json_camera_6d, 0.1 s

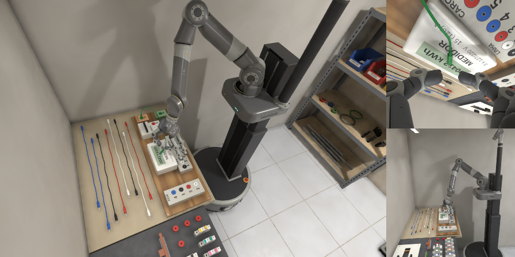R -166 101 1162, -32 83 46, 88 44 -19, 25, tips 0 -25 158, 30 125 157, 0 23 160, -30 125 157. Base. Camera 1952, 11 -64 -76
{"arm": {"position": [-0.166, 0.101, 1.162], "rotation": [0.355, -0.341, 0.871, 0.879, 0.439, -0.186], "gripper": 0.025, "thumb": [0.000, -0.025, 0.158], "index": [0.030, 0.125, 0.157], "middle": [0.000, 0.023, 0.160], "ring": [-0.030, 0.125, 0.157]}, "base": [0.000, 0.000, 0.000]}

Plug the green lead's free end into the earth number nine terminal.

{"arm": {"position": [-0.168, 0.106, 1.167], "rotation": [0.383, -0.260, 0.887, 0.875, 0.411, -0.257], "gripper": 0.025, "thumb": [0.000, -0.026, 0.158], "index": [0.030, 0.125, 0.157], "middle": [0.000, 0.023, 0.161], "ring": [-0.030, 0.124, 0.157]}, "base": [0.000, 0.000, 0.000]}
